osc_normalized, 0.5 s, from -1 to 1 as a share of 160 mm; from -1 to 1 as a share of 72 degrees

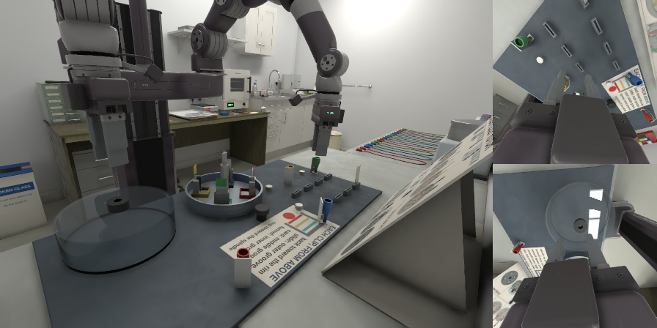R 384 -271 1002, 0 0 -100, -99 -11 0, 43. L 514 222 948, -1 -2 -100, 66 -75 1, 37. Base. Camera 815 -388 1129, -65 68 -34, 71 70 3

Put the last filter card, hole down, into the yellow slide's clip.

[-0.001, 0.005, 0.002, 0.000, 0.000, 0.000, 0.08, 0.421, 0.498, -0.090, 0.000, -0.002, -0.513, 0.22, 0.000, 0.000, 0.000]
